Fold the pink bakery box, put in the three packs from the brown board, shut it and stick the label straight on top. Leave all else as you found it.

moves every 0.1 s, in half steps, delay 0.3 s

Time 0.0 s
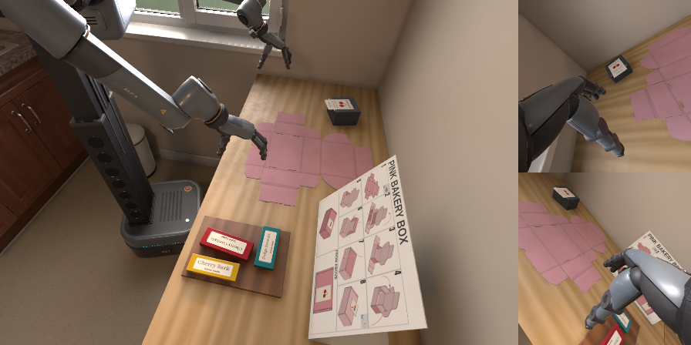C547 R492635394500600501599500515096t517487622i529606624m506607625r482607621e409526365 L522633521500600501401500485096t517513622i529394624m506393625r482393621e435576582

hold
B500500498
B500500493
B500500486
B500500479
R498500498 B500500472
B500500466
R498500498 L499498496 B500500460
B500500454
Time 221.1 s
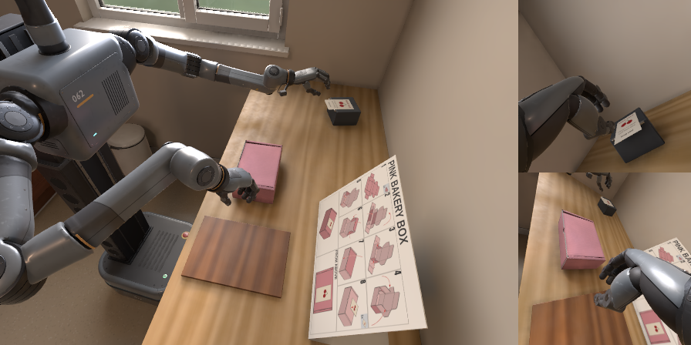C547 R489651364500600500578500563030t517524623i526570625m506570625r485570621e399615295 L574652507575566505434575495028t517476623i526431624m506431624r485431621e435639515

L501554504501498494500m500499500e530546345
L506550499502500492500e534512387
L508542500502498492500t500501500
L516534503501498494500
L530524504501498496500
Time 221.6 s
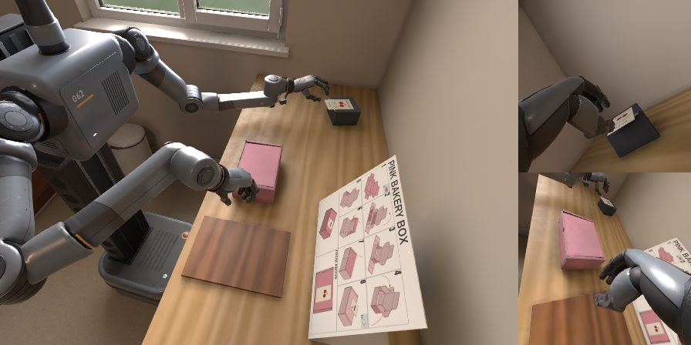C547 R489651364500600500578500563030t517524623i526570625m506570625r485570621e399615295 L575661508579561505439579496027t517475623i525432624m506431624r485431621e441656479

L538514504
L538510502
L528506502
L514500503m500501500
hold
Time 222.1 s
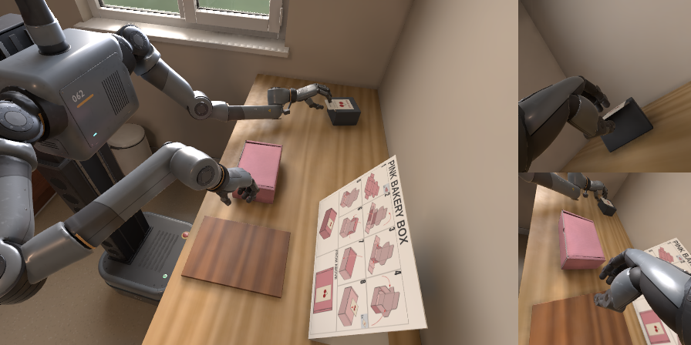C547 R489651364500600500578500563030t517524623i526570625m506570625r485570621e399615295 L582669508582557506443582496028t517475623i525432624m506430624r485431621e452648472

hold
hold
hold
Lt500497500i500501500m500503500r500503500
Lt500495500i500503500m500505500r500505500
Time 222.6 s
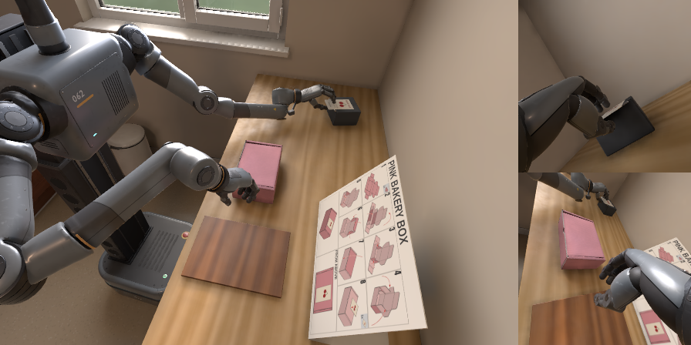C547 R489651364500600500578500563030t517524623i526570625m506570625r485570621e399615295 L585669509581558506442582496027t517475623i525432624m506431624r485431621e455646472

Lm500505500
Lt500496500i500503500m500505500r500505500
Lt500496500i500503500m500505500r500505500
Lt500496500i500503500m500505500r500505500
Lt500496500i500503500m500505500r500505500
Lt500496500i500503500m500505500r500505500
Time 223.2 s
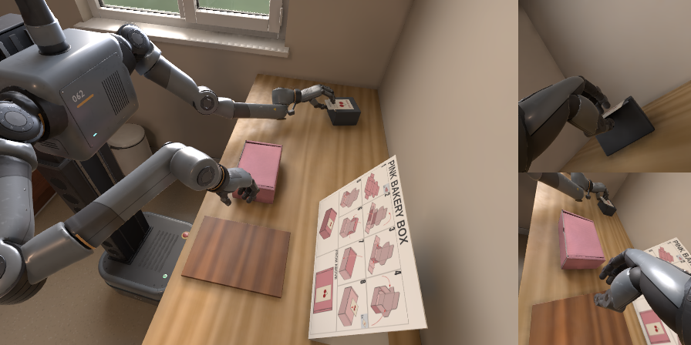C547 R489651364500600500578500563030t517524623i526570625m506570625r485570621e399615295 L585669509581558506442582496017t517470623i525435624m506438625r486437621e454646472

Lt500496500i500504500m500505500r500505500
Lt500496500m500503500r500505500
Lt500495500i500504500m500500499r500504500
Lt500499500i500504500
Li500504500r500501500
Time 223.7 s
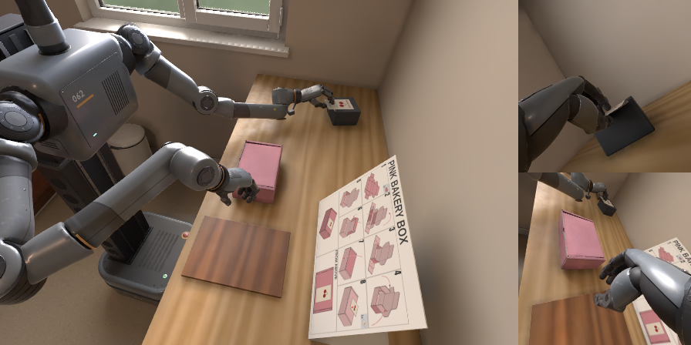C547 R489651364500600500578500563030t517524623i526570625m506570625r485570621e399615295 L585669509582558506443582496006t517465624i525440624m506444625r487445621e454646472

Li500504500
Lt500495499i500500499
Lt501490497i500502499m500502499r500502499
Lt502485495i500504498m500503499
Li499506498m500504499r500503499
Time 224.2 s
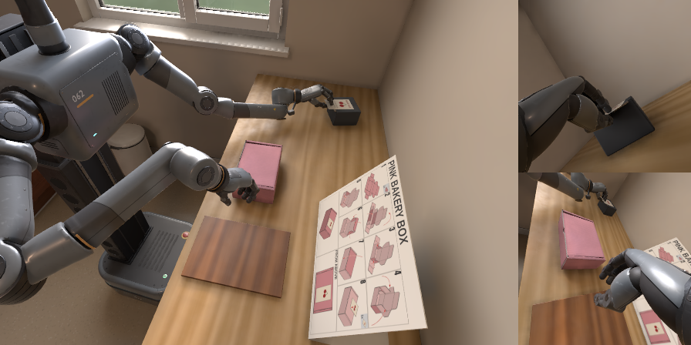C547 R489651364500600500578500563030t517524623i526570625m506570625r485570621e399615295 L585669509582558506443582496004t517465624i524445625m506444624r487447621e454646472

Li499507497m500504498r500504498
Lt501490497
hold
Li500506498
hold
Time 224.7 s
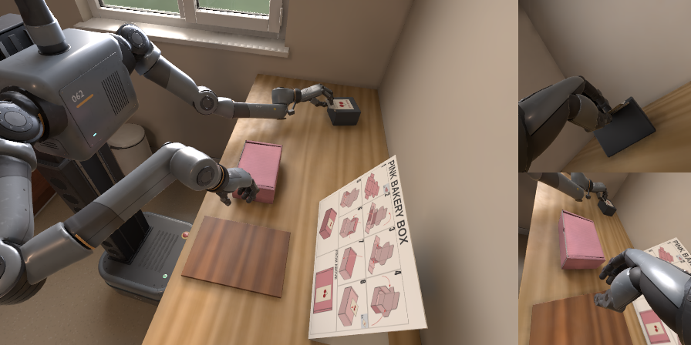C547 R489651364500600500578500563030t517524623i526570625m506570625r485570621e399615295 L585668509582557506443582496000t517460623i524445624m506444624r487447621e454646472

L500504500
L500496500
L498482500
L494460501
L488438499
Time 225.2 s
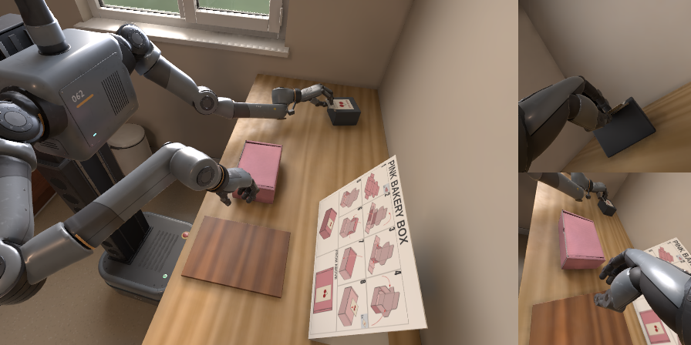C547 R489651364500600500578500563030t517524623i526570625m506570625r485570621e399615295 L585668509582557506443582496000t517460623i524445624m506444624r487447621e454646472

L484426499m500504499r500499500
L484426501e468516546
L486444499e472510545
L486458497e474504548
L487466495e474498556
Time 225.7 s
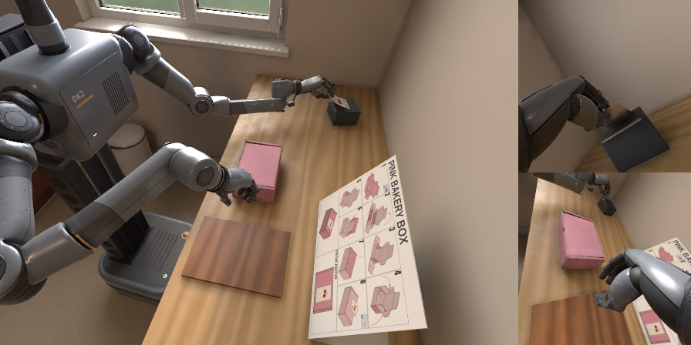C547 R489651364500600500578500563030t517524623i526570625m506570625r485570621e399615295 L582654508581558506442581496000t516458623i524446624m506445624r487449620e447651480

L487462495498502498500e474488574
L489458496e475462611
L482464486498502498500e469426641
L466480468498504500500e464418625
L453498451499504504500e463442580
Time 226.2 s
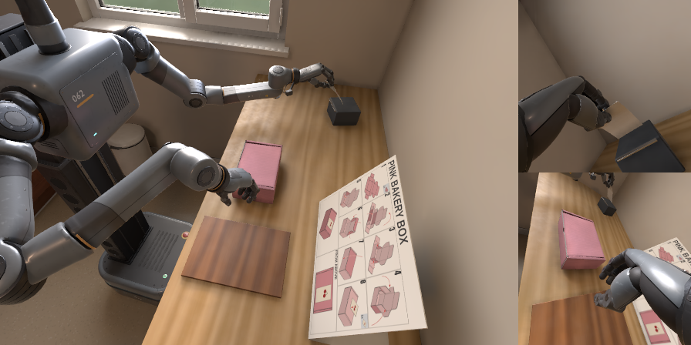C547 R489651364500600500578500563030t517524623i526570625m506570625r485570621e399615295 L579643508582558506443582496000t516458623i524446624m506445624r487449620e440647501

L450494436502506502500e467466548
L443494423502506502500e468478534
L438496415500506502500e470482528
L436496415500508502500e475486521
L436494415500508502500e478490516
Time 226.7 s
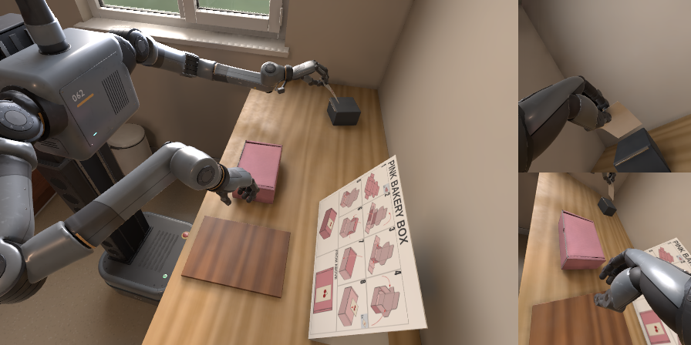C547 R489651364500600500578500563030t517524623i526570625m506570625r485570621e399615295 L568639496582558504442582498000t516458623i524446624m506445624r487448620e430633523

L436494415500506502500e484494509
L436496413502506502500e489500504
L436494413502508502500e494504501
L436494413500508502500i499506498m500505498e496508497
L436496415500506502500e500512492
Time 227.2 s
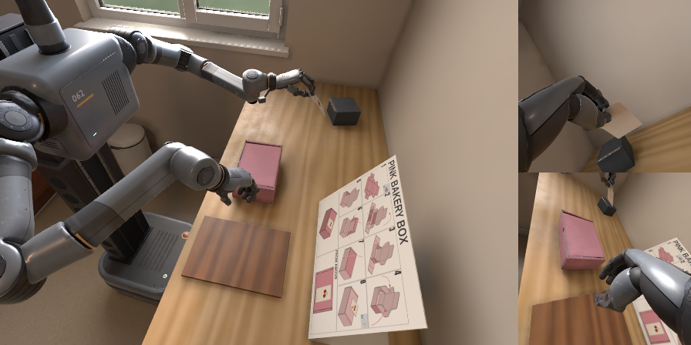C547 R489651364500600500578500563030t517524623i526570625m506570625r485570621e399615295 L550638472580559499441580501000t516458623i524446624m506445624r487448620e425631526

L436496415500506502500e505518487
L436496413500508502500e508522483
R505500507500496500500 L436494413500508502500e511526478
R514502519502490500500 L436494415500508502500e512528472
R526504534502482502500 L436496415500508502500e516532464
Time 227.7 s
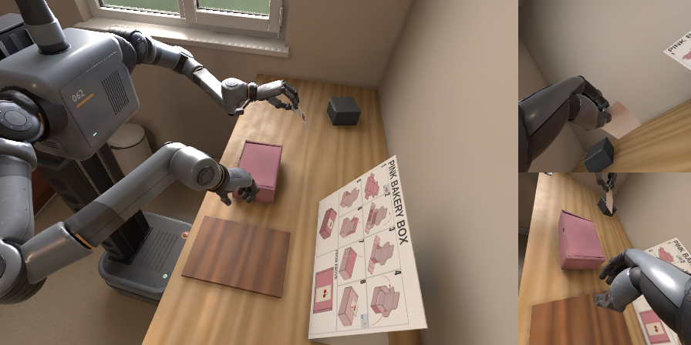C547 R489651364500600500578500563030t517524623i526570625m506570625r485570621e399615295 L532637449579561494439579505000t516458623i524446624m506446624r487448620e425635524

R538506545502474502500 L438496415502506502500e519536457
R544508552503472505500 L438496414502506502500e520538451
R546506555503472505500 L436498413500508502500e517538446
R539506549504474503500 L446510427500508502500e510534453
R531504539504478501500 L463530451e498524471
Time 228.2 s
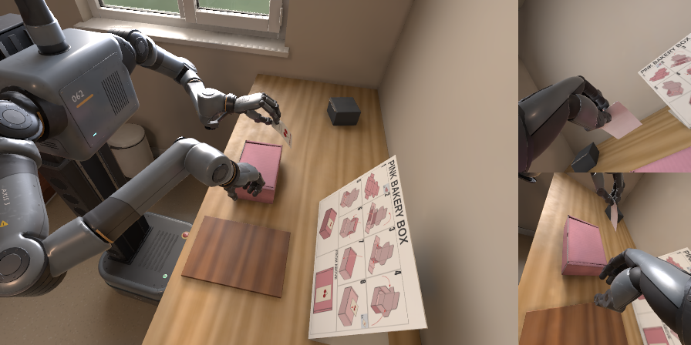C547 R495652372498600501567501574030t517524623i526570625m506570625r485570621e411617302 L515635425578562489439578509000t516458623i524446624m506446624r487448620e430644513

R519502524502486500500 L481536476t502493497m500504497
R508500512 L491522492
R502500502
L500500500500502502500
hold
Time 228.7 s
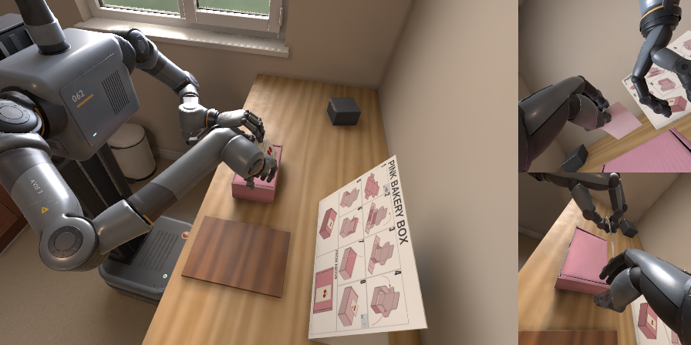C547 R504653382495600502551500586030t517524623i526570625m506570625r485570621e422617311 L504641411577563486438578512000t517459623i524446624m506446623r487448620e429650505

hold
L504520501500502500500
L506540499500506500500
L504540499
L500530500
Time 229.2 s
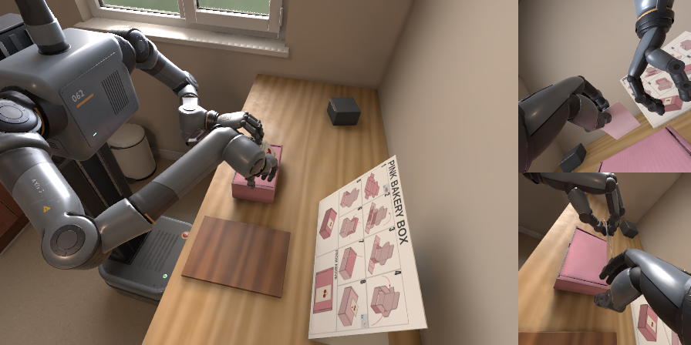C547 R504653382495600503551500586030t517524623i526570625m506570625r485570621e422617311 L504641411576563485438577512000t517459622i524446624m506446623r487448620e429650506

L494524501
R501500504500498500500 L487524501e492498507
R507504524500494500500 L479526502e490498510
R515508546502490500500 L474528505t501492498i499507497
R523510568502486500500 L476534507
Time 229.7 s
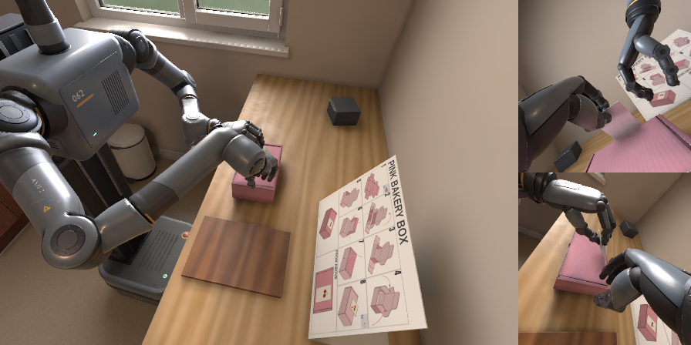C547 R504653382495600503551500586030t517524623i526570625m506570625r485570621e422617311 L504651411576563483438577514000t517459622i524446624m506446623r487448620e426650508

R527514583500482500500 L478536506
R529514588500480500500 L483536505
R526518583502482500500 L487532503
R516532559502488500500 L492520500
R506546532 L496506499
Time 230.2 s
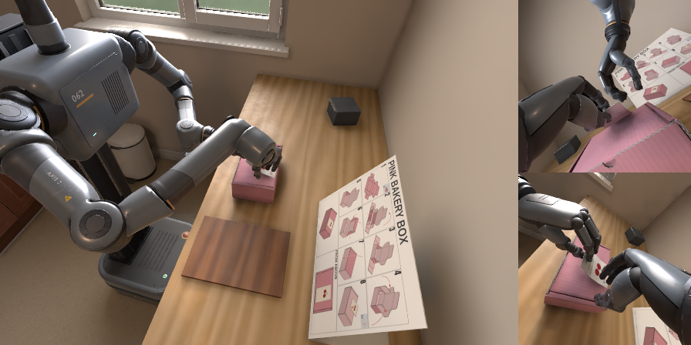C547 R509656399494600502540500592030t517524623i526570625m506570625r485570621e434617326 L498659412576563483438577514000t516459623i524447624m506446623r487448620e421651510

R502542511500498498500
R500530500
R498516498
hold
hold
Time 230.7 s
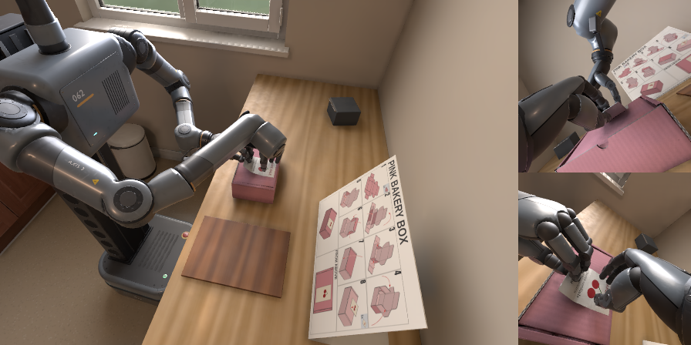C547 R513665410494600503532499595030t517524623i526570625m506570625r485570621e437620335 L496663412576563483438577514000t516459623i524447624m506446623r487448620e420651510

Lt502494498i500505498m500503499
Rm500501501 Lt501498500i500502500m500501500
Lt500501500i500499500m500499500
Rt500500501 Lt500501500i500499500m500499500r500498500
Lt500502500i500498500m500498500r500497500
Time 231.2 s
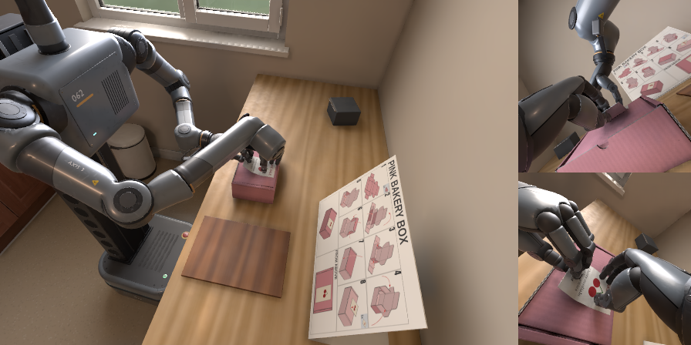C547 R513665410495600503532499595030t517524623i526570625m506570624r485570621e437620334 L496663412576563483438577514000t516459623i524446624m506446623r487448620e420651510

Lt500503500i500497500m500497500r500497500
Rt500499500m500501501 Lt500507500i501494500m500494500r499492500
Lt501510500i501493501m500493501r499491501
Lt501510500r499492501
Lt501508500
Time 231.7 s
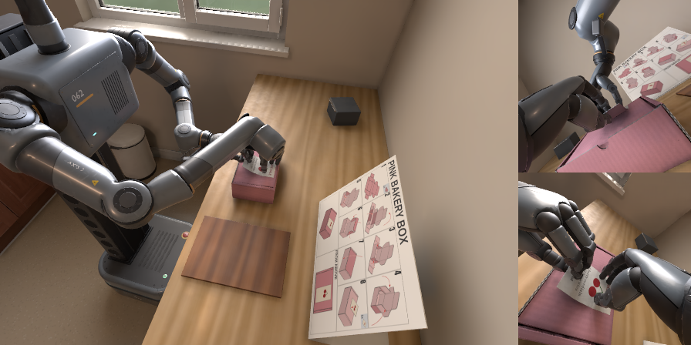C547 R513665410495600503532499595029t517524624i526570625m506570624r485570621e437620334 L496663412576563483438577514003t516463623i524443624m506443623r487445620e420651510

R498508498t500499500 Li500498500
Lm500499500
Rm500502502
Lt501500500
Rm500503502
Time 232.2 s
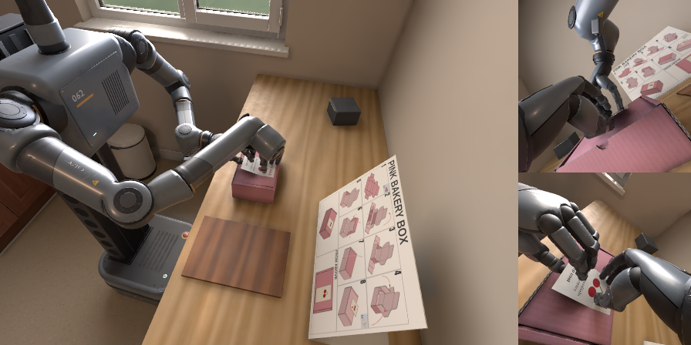C547 R513665410495600503532499595030t517524624i526570625m506569624r485570621e437620334 L497663412576563483438577514020t517474623i525437625m506437624r486436621e420651510

Lt500498500
Lt499497500
Rm500504501
Lt500498500
L504502501
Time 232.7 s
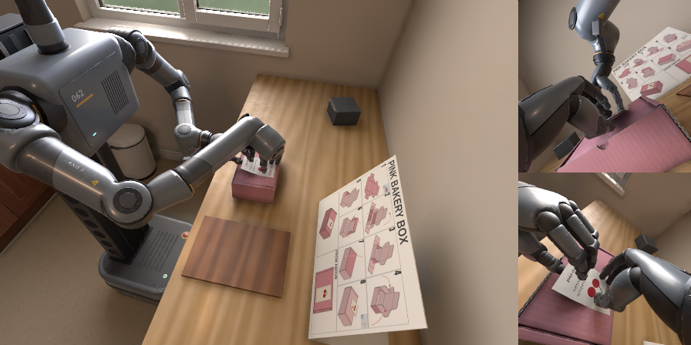C547 R513665410495600503532499595030t517523624i526570625m506569625r485570621e437621334 L496663412576563483438577514020t517473623i525436625m506436624r486436621e420651510

hold
hold
hold
R500512498m500504502 L502498500502500511500
R500518498 L504498501504500521500
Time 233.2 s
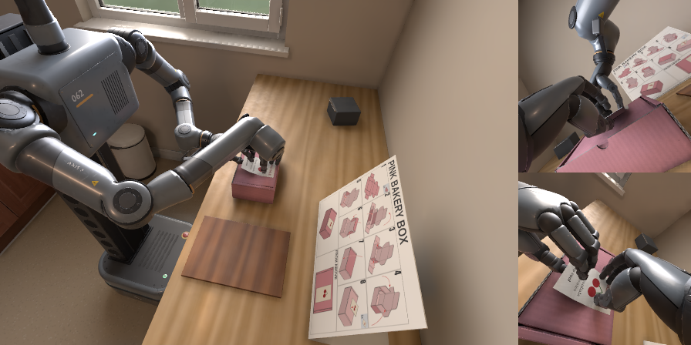C547 R513666410495600503532499595030t517523624i526570625m506570624r485570621e437621334 L496663412576563483438577514018t517471623i525436625m506436624r486436621e420651510

R498518498t500501500 L502498500506500530500e511500496
L500496500507500534500
R500518498499500504500 L487494503506500538500
L470494508506500538500
Rm500505503 L464492515507500534500
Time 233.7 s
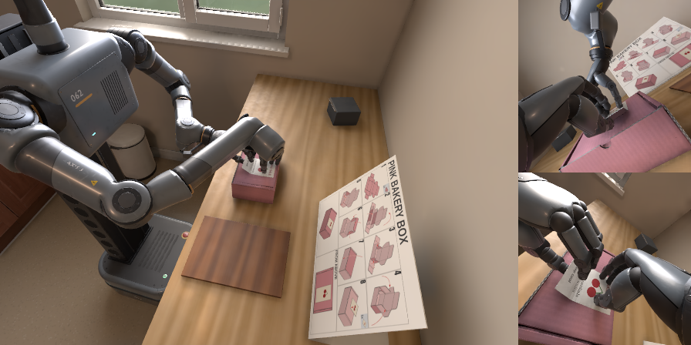C547 R513666410495600503532498595030t517523624i526570625m506569624r485570621e437621334 L496662413561578486424563516018t517471623i525436625m506436624r486436621e422651509

L470490528507500526500
L489482561502500502500e472464555
Rm500506503 L509476592496498481500e443432594
L517472604494498470500e424414600
L519470606493500466500e415402584
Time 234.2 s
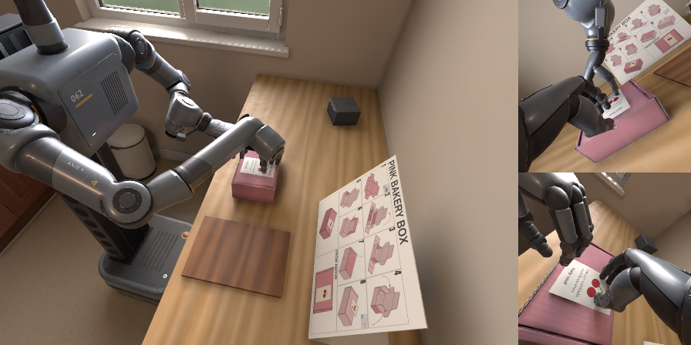C547 R513666410495600504532498595030t517523624i526570625m506569624r485570621e437621335 L488660420542590490412543519018t517471623i525436625m506436624r486436621e419648514

Rt500502500 L521472605493500464500e406406568
Rm500507503 L520474598495500466500e403422543
L517480585496500471500e414448519
Rm500507503 L514486568497500477500
Rt500502499 L512494539
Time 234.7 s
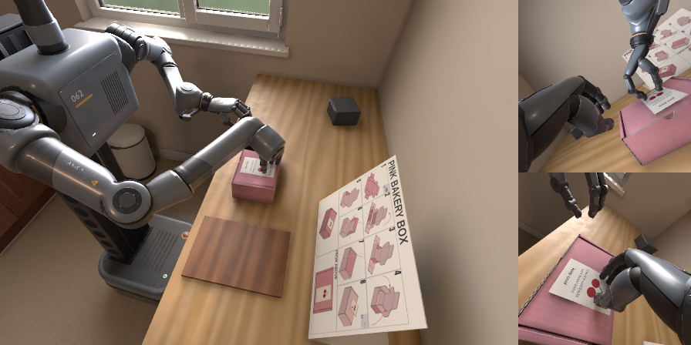C547 R513666410495600504532498595030t517523624i526570625m506569624r485570621e437621335 L493650448566573485428568515018t517471623i525436625m506436624r486436621e396624535

L507500514
Rm500508503
Rt500499500 L504504501
R498514498
R498500498
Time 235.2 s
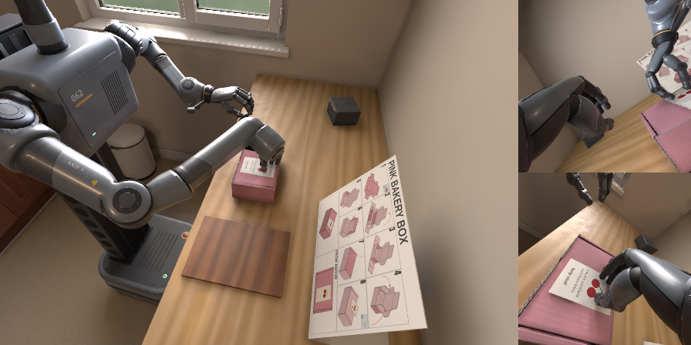C547 R513666410495600504532498595028t517525623i526570625m506569624r485570621e437621334 L494648457573566483436575514018t517471623i525436625m506436624r486436621e387620536

R496486499
R485480505
R474482509m500499499
R472496506m500494498 L498498500500500498500
R479512504m500494498
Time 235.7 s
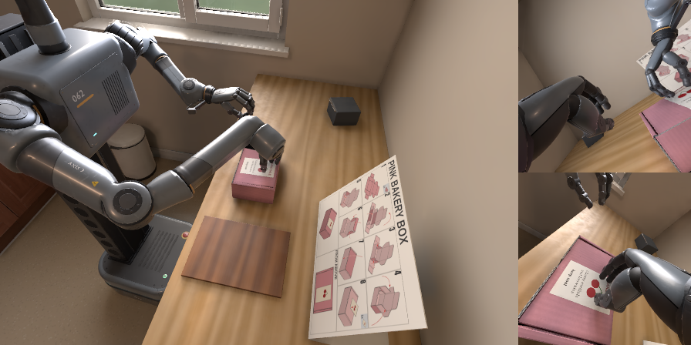C547 R511663410494600503532499595033t517524623i526570625m506577627r485570621e436620333 L495649457573566484435575514018t517471623i525436625m506436624r486436621e387620535

R490524500
R498526500
R500516500
R500508498
R500496498e505490497
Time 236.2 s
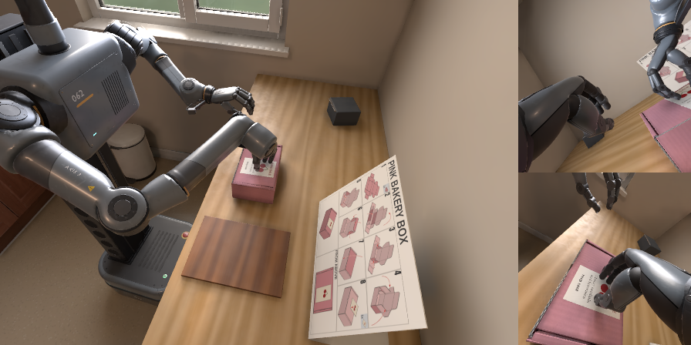C547 R507666412494600503532499595029t517524623i526570625m506569624r485570621e434623331 L495648457574566484436575514018t517471623i525436625m506436624r486436621e387621535

R496482497
R481478502
R466484507
R466498507
R477512503
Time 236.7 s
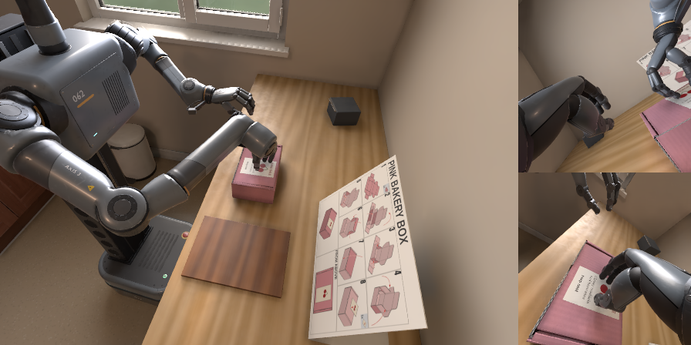C547 R505663412494600503532499595030t517524623i526570625m506570625r485570621e434621329 L495648457574566484436575514018t517471623i525436625m506436624r486436621e387621535

R489522502
R498526500
R500518500
R498506498
R500494498
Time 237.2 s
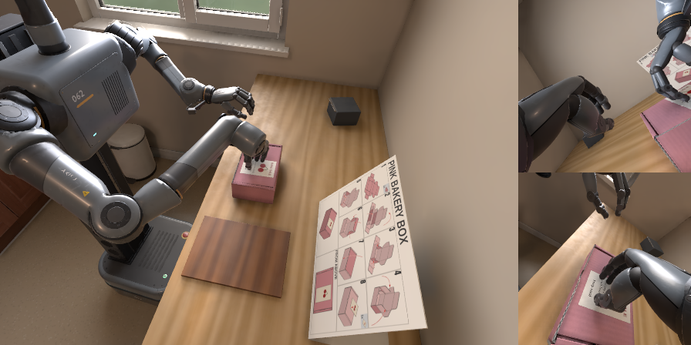C547 R500666413494600503532499595029t517524623i526570625m506570624r485570621e432624327 L495648457574566484436575514018t517471623i525436625m506436624r486436621e387621535

R498482500
R483476503
R464482505
R464498505
R476512505 L498500500
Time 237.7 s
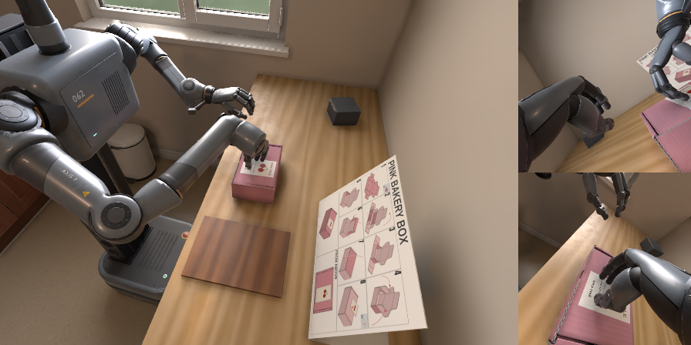C547 R498663413494600503532499595030t517524623i526570625m506570625r485570621e432623326 L495648457574566484436575514018t517471623i525436625m506436624r486436621e387621535

R489524502
R498526500
R500516500
hold
R500506498
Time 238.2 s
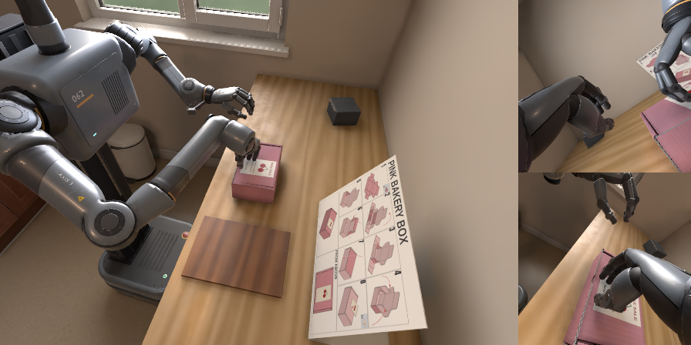C547 R493666414494600503532499595030t517524623i526570625m506570624r485570621e429625324 L495648457574566484436575514018t517471623i525436625m506436624r486436621e387621535

hold
hold
R500478498t500493500i501506500m500509501r499506500 Lt500506500i501494500m500494500r499494500
R497450493t500488500i501512500m500516501r499512500 Lt500512500i501488500m500488500r499490500
R485434474t500484500i501516500m500517500r499516500 Lt500516500i501484500m500486500r499486500
R469438451t500482500i502517500m500516499r499515500 Lt500517500i502483500m500485500r499483500
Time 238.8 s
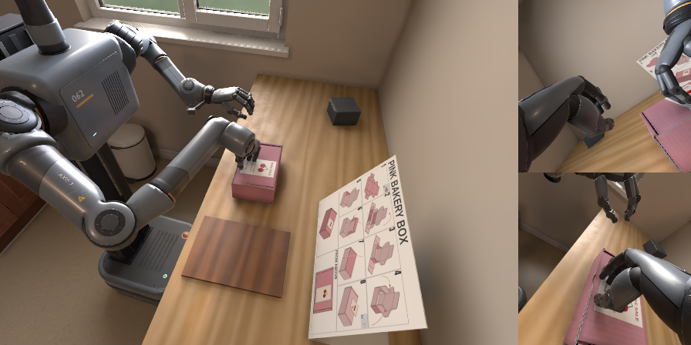C547 R493665414494600503532499595033t517522623i526572625m506572625r485572621e429625324 L495648457574566484436575514021t517472623i525434625m506435624r486434621e387621535

R458450430t500486500i501513500m500511499r499513500 Lt500515500i501486500m500485500r499484500
R451460420m500506500e449478432
R450464418
R451466420
R457472432
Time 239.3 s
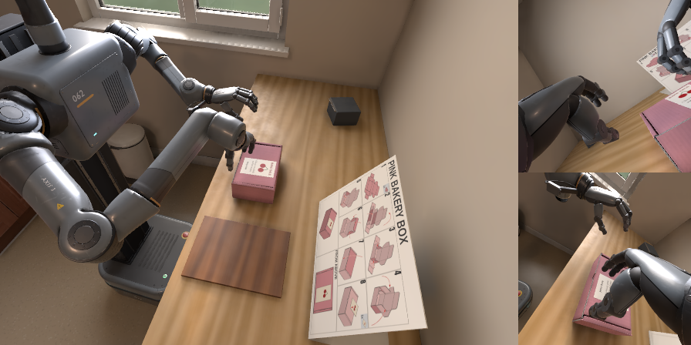C547 R484650400494600503533499595078t517500623i528594625m506594624r483594621e421619311 L495648457574566484436576514067t517495624i527411625m506412624r484411621e387621535

R468480450500498502500
R483490472
hold
R500500500
hold
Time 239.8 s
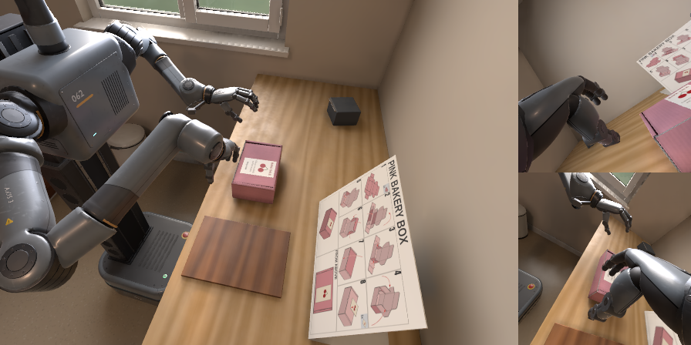C547 R475643384494600503532499595079t517499623i528595625m506595625r483595621e408615300 L495648457574566484436576514069t517496623i527411625m506410624r484410621e387621535

hold
hold
L498498500
L498498500
L498500500
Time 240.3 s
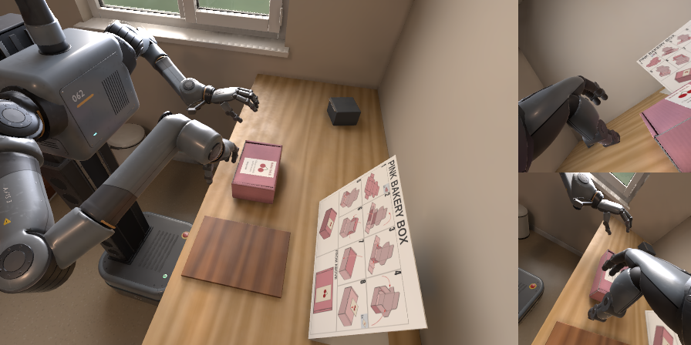C547 R475643384494600503532499595079t517499623i528595625m506595625r483595621e409615300 L495648457574566484436575514069t517496623i527411625m506410624r484410621e387621535

hold
hold
hold
hold
hold
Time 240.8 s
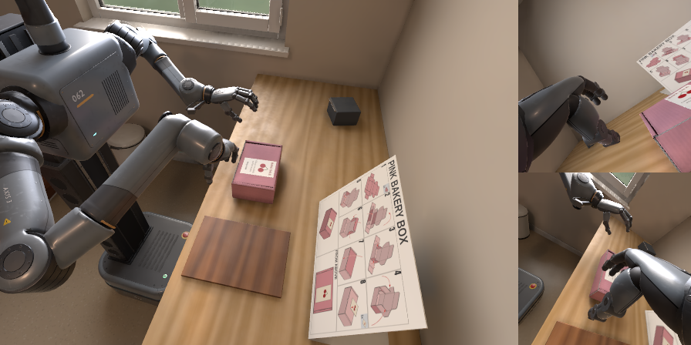C547 R475643384494600503532499595079t517499623i528595625m506595625r483595621e409615300 L494648457574566484436575514069t517496623i527411625m506410624r484410621e386620535

hold
hold
hold
hold
hold
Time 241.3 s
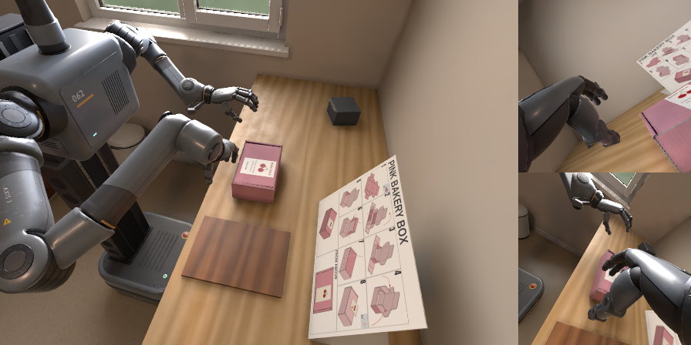C547 R475643384494600503532499595079t517499623i528595625m506595625r483595621e409615300 L494648457574566484436575514069t517496623i527411625m506410624r484410621e386620535

done
